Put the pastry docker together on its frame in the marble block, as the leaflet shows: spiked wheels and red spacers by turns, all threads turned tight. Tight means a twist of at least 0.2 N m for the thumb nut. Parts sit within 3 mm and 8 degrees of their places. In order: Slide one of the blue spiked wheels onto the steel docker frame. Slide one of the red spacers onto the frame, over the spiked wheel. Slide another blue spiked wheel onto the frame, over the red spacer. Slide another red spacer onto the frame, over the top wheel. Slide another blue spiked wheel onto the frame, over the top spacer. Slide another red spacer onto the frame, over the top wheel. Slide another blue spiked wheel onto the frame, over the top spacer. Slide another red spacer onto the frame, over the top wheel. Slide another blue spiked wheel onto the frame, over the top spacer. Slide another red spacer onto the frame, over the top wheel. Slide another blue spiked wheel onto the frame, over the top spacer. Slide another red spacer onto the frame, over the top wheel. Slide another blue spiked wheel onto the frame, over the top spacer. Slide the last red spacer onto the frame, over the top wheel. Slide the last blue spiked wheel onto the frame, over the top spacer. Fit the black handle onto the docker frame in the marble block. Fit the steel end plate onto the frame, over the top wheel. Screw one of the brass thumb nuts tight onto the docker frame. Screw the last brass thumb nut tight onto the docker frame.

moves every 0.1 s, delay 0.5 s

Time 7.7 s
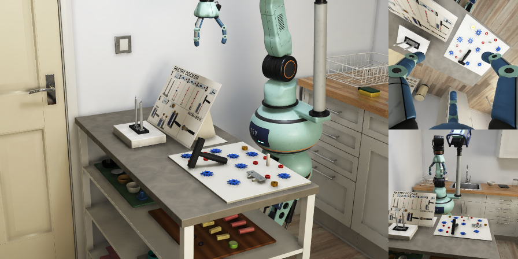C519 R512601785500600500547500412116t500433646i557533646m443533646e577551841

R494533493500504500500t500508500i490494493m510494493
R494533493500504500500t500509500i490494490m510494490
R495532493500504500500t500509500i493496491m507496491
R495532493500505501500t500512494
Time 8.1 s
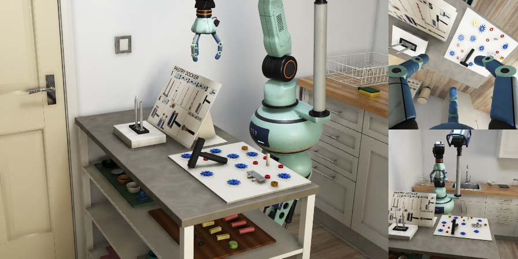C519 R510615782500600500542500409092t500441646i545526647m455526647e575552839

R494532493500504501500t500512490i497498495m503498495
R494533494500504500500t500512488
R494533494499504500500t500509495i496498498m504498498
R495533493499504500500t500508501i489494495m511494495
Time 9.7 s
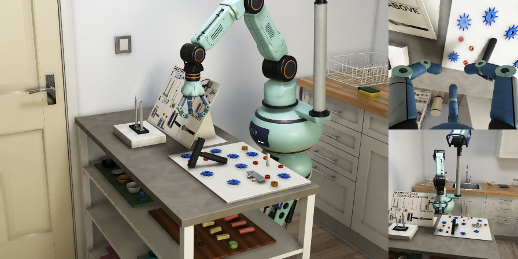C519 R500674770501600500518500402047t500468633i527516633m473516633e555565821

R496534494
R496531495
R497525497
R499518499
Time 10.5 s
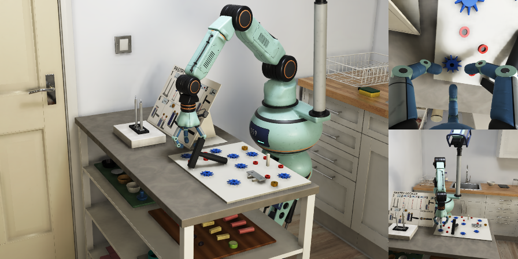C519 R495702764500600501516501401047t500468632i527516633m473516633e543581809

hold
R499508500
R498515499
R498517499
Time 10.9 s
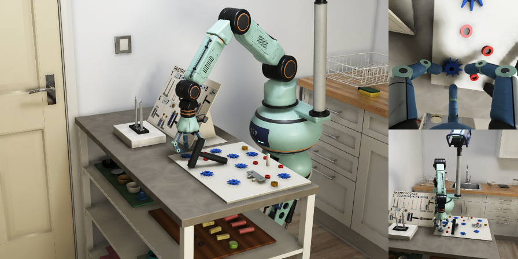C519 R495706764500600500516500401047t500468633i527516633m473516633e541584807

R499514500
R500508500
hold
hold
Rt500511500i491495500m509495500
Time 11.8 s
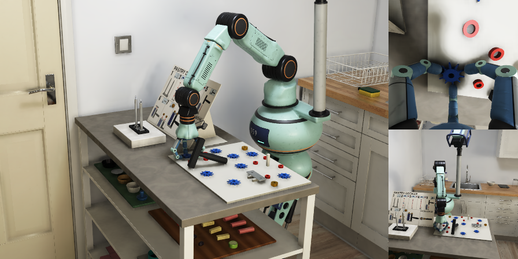C519 R494713764500600500516500401047t500468633i527515632m473515632e539588805

R498487503
R493477508t500503499i495497499m505497499
R486469515t500504499
R480467523i494496498m506497498
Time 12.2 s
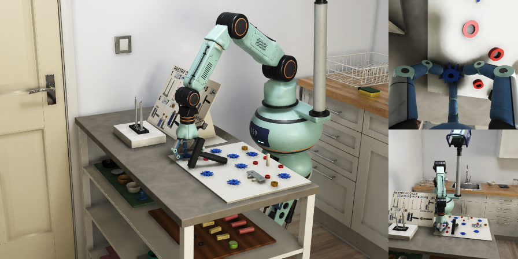C519 R494713764500600500516500401042t500471632i525514632m475514632e539588805

R474467529500499500500t500505498i493496497m507496497
R471470531
R470471532t500506497i492495496m508495496
R469472533t500507497i491495495m509495495
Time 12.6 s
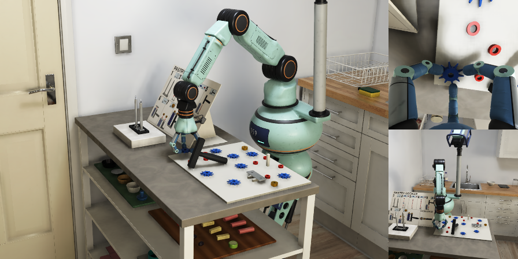C519 R492706766500600500516500401040t500471632i524514632m476514632e540585807

R469472533
R470473533500499500500
R470473534
R470473533
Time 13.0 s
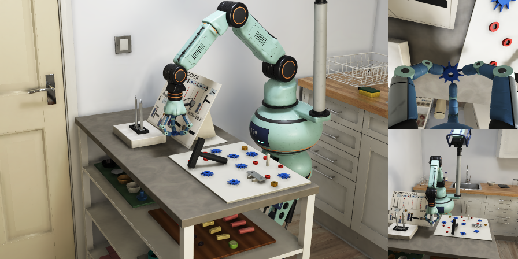C519 R480692779500600500517500401040t500471633i524514632m476514632e539579817

R469472533501500500500
R469473533
R470473533
R469473534500499500500
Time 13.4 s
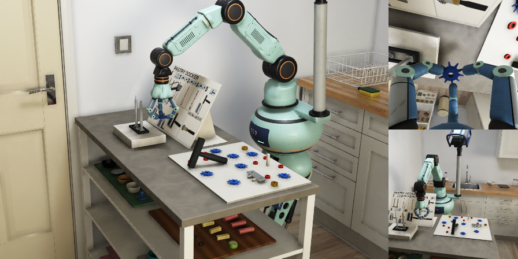C519 R467679793500600499518499402040t500471633i524514632m476514632e536576825

R469474534
R472480531
R475488527
R482499519
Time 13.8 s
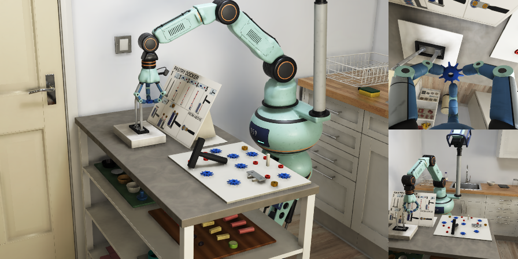C519 R453667808500600500518500402040t500471633i524514632m476514632e532578832

R490507511
R496508504
R498506501
R499503500
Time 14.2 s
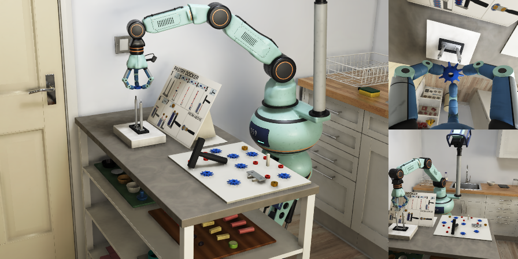C519 R440657822500600499519499402040t500471633i524514632m476514632e525583839

hold
hold
hold
hold
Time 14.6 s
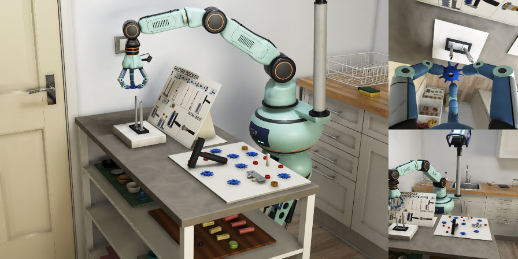C519 R436659826500600500519500402040t500471633i524514632m476514632e521588841

hold
R504509503
R507518506500501500500
R507523506
R505525504
R502521501
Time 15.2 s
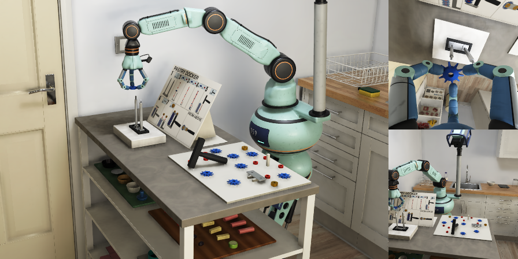C519 R436659826500600500519500402040t500471633i524514632m476514632e521589841

R500516500
R500517500
R500521500
R500528500
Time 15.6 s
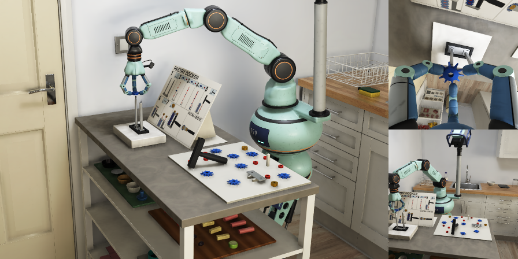C519 R438667829500600500518500402040t500471633i524514632m476514632e522587842

R500533500
R500529500
R500520500
R501510500
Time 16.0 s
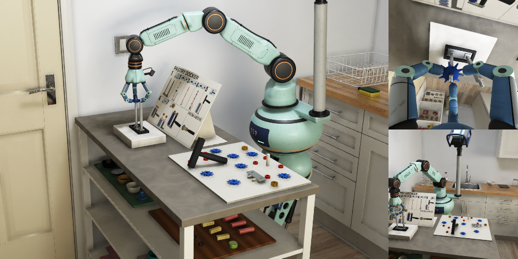C519 R438676829500600500518500402040t500471633i524514632m476514632e521588841

hold
hold
hold
Rt500506497
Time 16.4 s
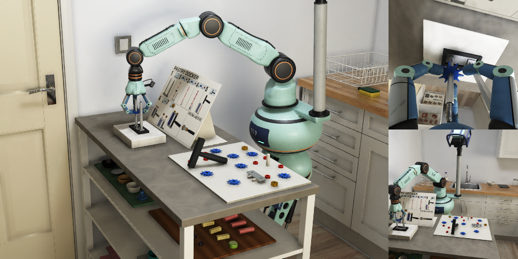C519 R438688829500600500518500402040t500472633i524514632m476514632e518593841

Rt500504498i494497497m506497497
Rt500500499i499500499m501500499
Rt500497500i503502500m497502500
Ri504502500
Rt500497501i504502501m496502501
Rt500498500m498501500
Rt500499500m499500500
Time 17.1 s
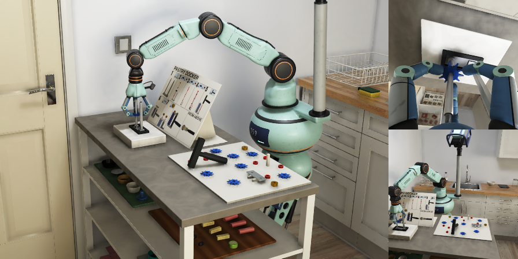C519 R438690829500600500518500402040t500471633i524514632m476514632e517594841

R500498500
R500489500
R500479500
R500466500
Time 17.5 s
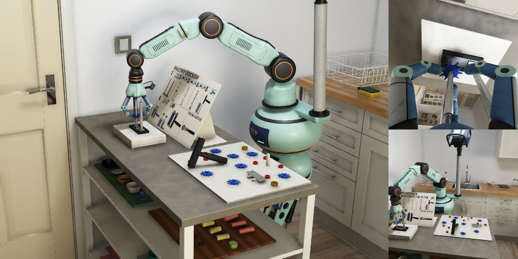C519 R438690829500600500518500402046t500469633i527516632m473515632e517594841

R500458500
R503459498
R506466495
R513476489
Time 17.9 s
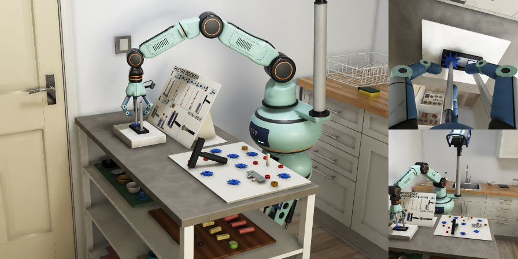C519 R438688829500600500518500402048t500468633i528516633m472516632e518593841

R519485485
R526494479500501500500
R531503475
R536510472500501499500
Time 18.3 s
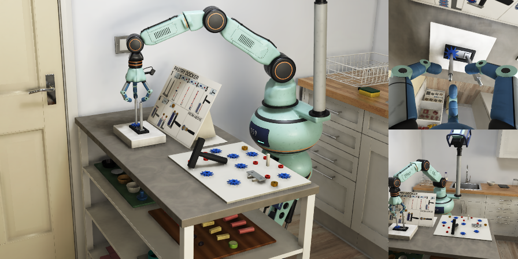C519 R439671828500600500518500402048t500468633i528516633m472516632e522587841

R539515469500501499500
R540517468500501500500
R540517468500501500500
R540517469500501500500
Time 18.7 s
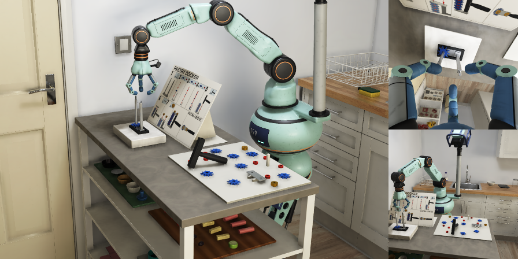C519 R447664822500600500517500401048t500468633i528516633m472516632e529579839

R540518468500502499500
R541518468
R540517468
R541517468499501500500
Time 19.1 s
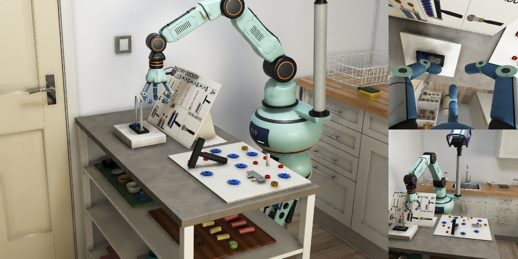C519 R464670809500600500516500401048t500468633i528516633m472516632e539571834

R540518469
R539519470500501499500
R535521472500501499500
R529524477
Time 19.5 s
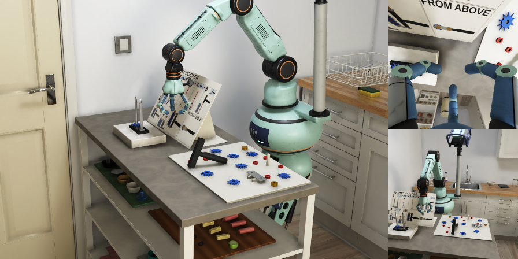C519 R482678795500600501513501401048t500468633i528516633m472516632e546568829

R524527481
R518531486
R512532491
R506527495
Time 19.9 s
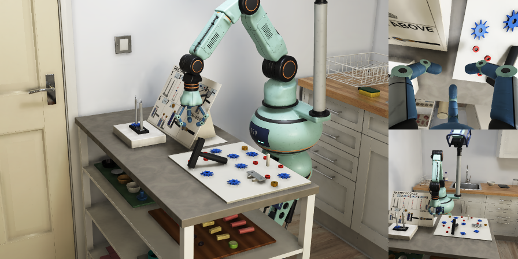C519 R500686782500600501512501401048t500468633i528516633m472516632e551567822

R503520498
R501510500
R500504501
R500501500
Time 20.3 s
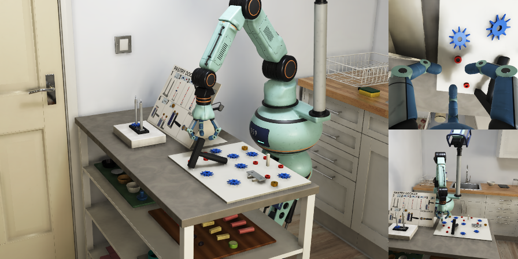C519 R511698773500600501511501401048t500468633i528516633m472516632e551571814

hold
R500500500
hold
hold
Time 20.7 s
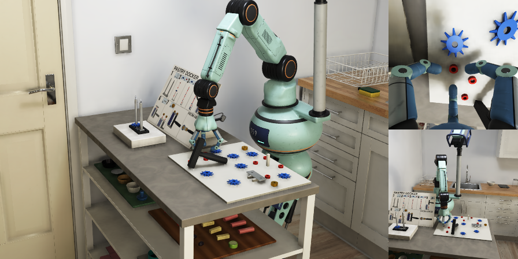C519 R513707772500600500512500401048t500468633i528516633m472516632e548576810

R500502500t500505500i496498500m504498500
R500504500
R500505499t500504500i495497500m504498500
R500506499t500506500i495497500m504498500
R500506500i496497500m504498500
R500505500t500501500i499499500m501500500
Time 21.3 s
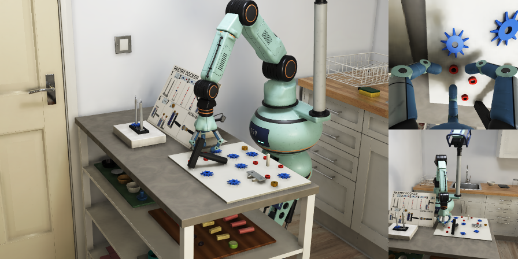C519 R513708772500600500512500401048t500468633i528516633m472516632e548576810

R500505500t500502499i496498498m504498499
R500505500t500499499i498499499m501499499
R500505500t500503499i495497498m505497498
R500504500t500499500i499500500m501499500
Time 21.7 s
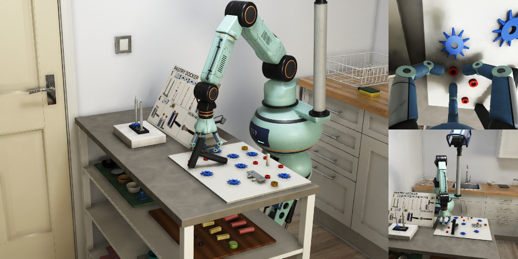C519 R513710772500600500512500401036t500475633i522513633m477513632e547577809

R500503500t500503499i496498498m504498498
Rt500500501i502501502m499501502
hold
Ri503502502
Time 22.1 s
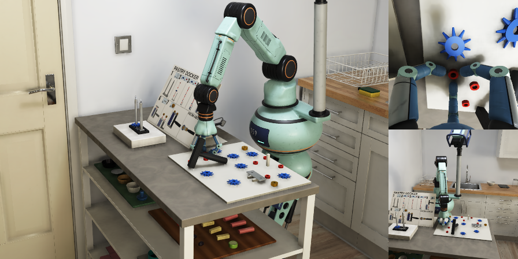C519 R513712772500600500512500401030t500476632i519511632m480512632e547579808

Rt500505501i496498501m504497501
Rt500511500i496498500m508495500
Rt500508500m504497500
Ri496497500m504498500
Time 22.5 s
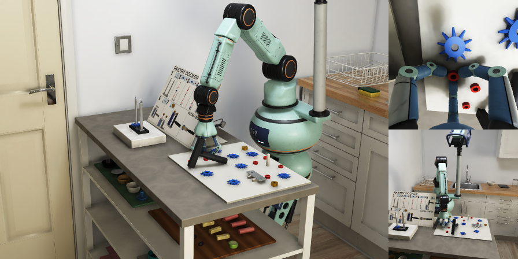C519 R513714772500600500512500401026t500478632i517510632m482510631e546579807

Rt500499499i498498499m502499499
Rt500501498i494496497m505497497
Rt500504496i492495494m508495494
Rt500506496i491495494m509496494
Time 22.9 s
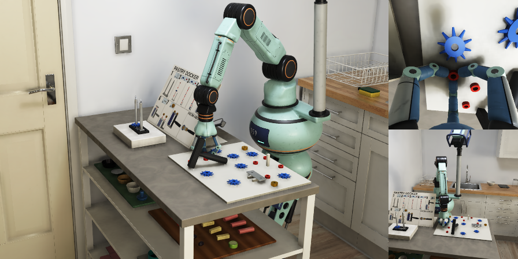C519 R513713772500600500512500401017t500484633i516509633m486508633e546579807

R500499500m508497495
R500490500t500505497i492496495
R500479500
R498470502
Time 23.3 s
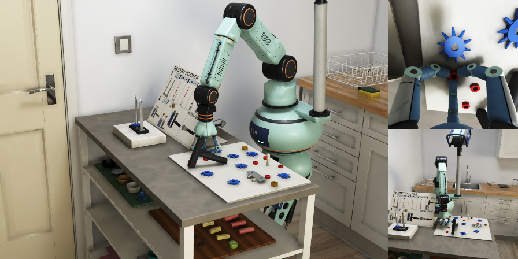C519 R513713772500600500512500401015t500485632i514508632m487507632e546579807

R494465505
R489465509
R484469512
R477473517500498500500
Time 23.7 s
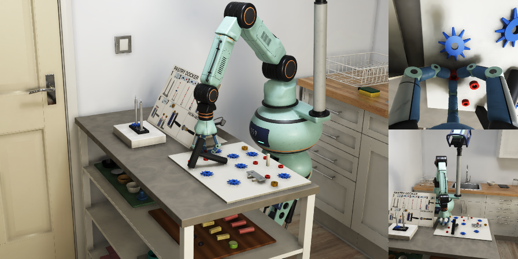C519 R513710772500600500512500401014t500485631i514508632m487507632e547578808

R471475522500496500500
R467479527500495500500
R462481530500493500500
R461482531501493500500
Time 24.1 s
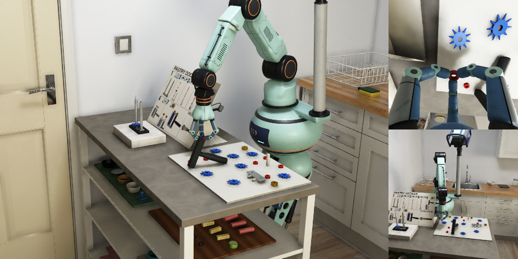C519 R509696774500600500512500401014t500485631i514508632m487507632e551570815

R460483531501493500500
R460483531501493500500
R461483531500493501500
R461482531500493501500
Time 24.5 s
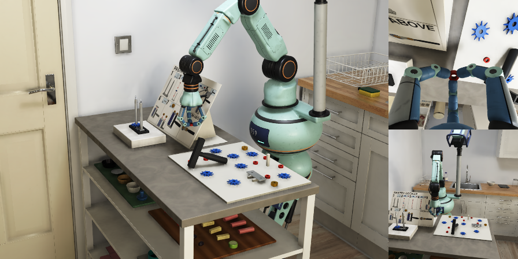C519 R496685785500600499518499402014t500485631i514508632m487507632e551567823

R460482532501492500500
R460483532501492500500
R460483532500493501500
R461483532500493501500
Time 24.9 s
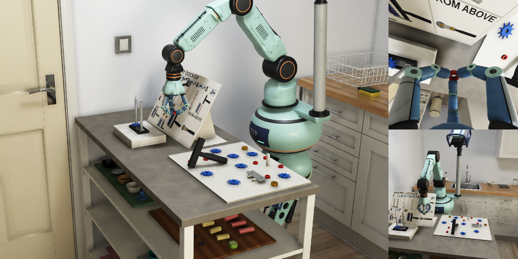C519 R478677798501600500529500404014t500485631i514508632m487507632e545568829

R461484531501494500500
R462487529501496500500
R465491527500497501500
R476497520
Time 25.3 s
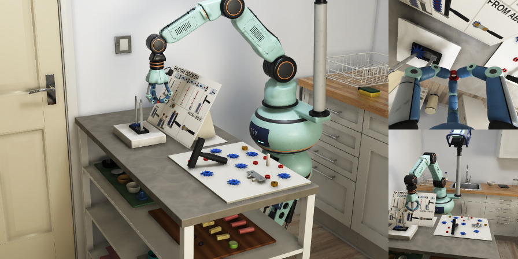C519 R460669812501600500540500408014t500485631i514508632m487507632e537572835

R487503511
R494504505
R497502502
hold
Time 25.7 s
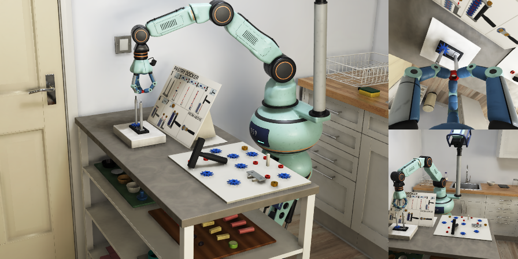C519 R443663825501600500547500412014t500485631i514508632m487507632e528580840

hold
hold
hold
hold
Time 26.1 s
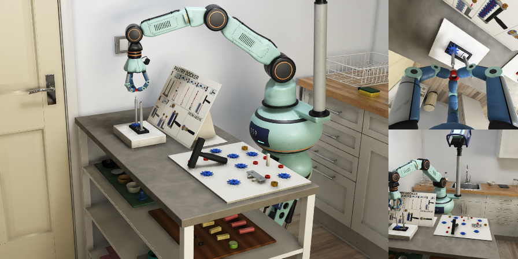C519 R438663830500600500548500412014t500485631i514508632m487507632e522586842

R500508500
R501517501
R501520501
R500518501
R500516500
R500514500
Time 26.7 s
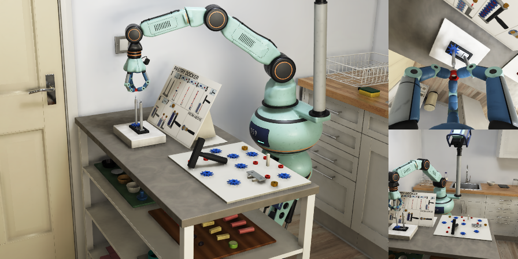C519 R438663830500600500548500412014t500485631i514508632m487507632e522586842

R500516500
R500521500
R500527500
R501530500
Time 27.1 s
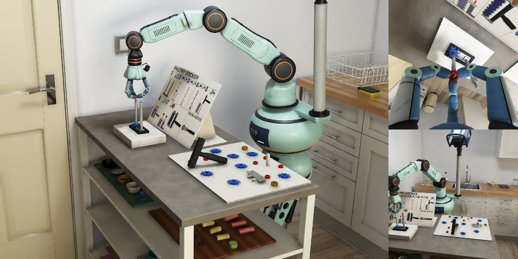C519 R438672830500600500548500412014t500485631i514508632m487507632e521588842

R500525500t500504498i492495494m508496494
R500517500
R501509500
hold
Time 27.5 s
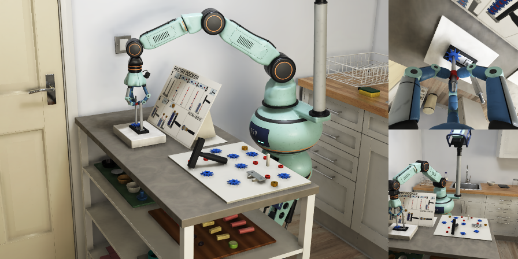C519 R438680830500600500548500412014t500485631i514508632m487507632e520590842

hold
R500500500
Rt500503498i494496496m506498496
Rt500501500i498499499m502499499
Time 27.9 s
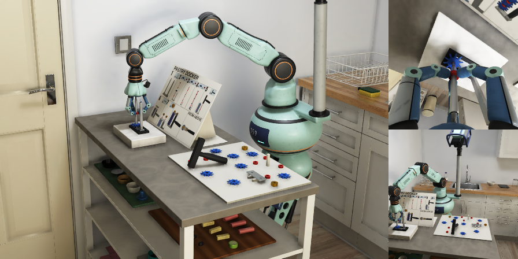C519 R438690830500600500548500412014t500485632i514508631m487506632e517594841

Rt500499500i501501500m499500500
Rt500497500i503502500m497502500
Rt500495500i504502500m496503500
Rt500483501i514508501m486510500
Rt500486502i511507501m487508501
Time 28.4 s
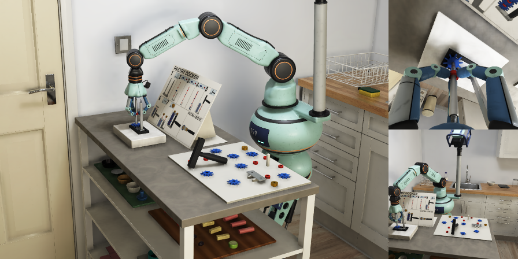C519 R438690830500600500548500412014t500485632i514507631m487506632e517594841

Rt500490501m490506501
hold
Rm499501500
R500498500t500500499
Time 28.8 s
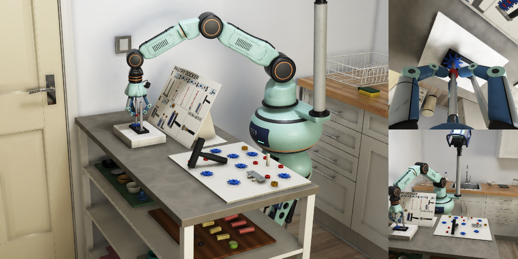C519 R438690830500600500548500412022t500481632i517509632m484508632e517594841

R500489500
R500478500
R500466500
R500457500
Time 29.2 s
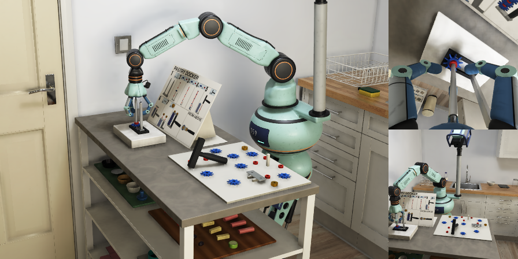C519 R438690830500600500548500412047t500468633i527516633m473515633e517594841

R502457499
R505462497
R511469493
R517477489500499499500
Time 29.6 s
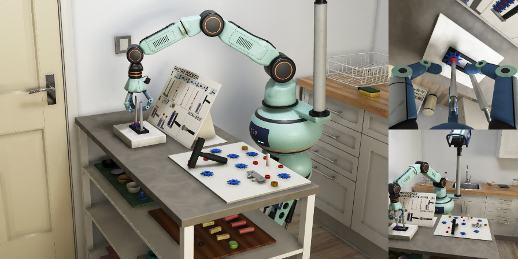C519 R438683830500600500548500412048t500468633i527516633m472516633e518592842

R524484485500498499500
R531489481500498500500
R538496476500497500500
R542501474500496499500
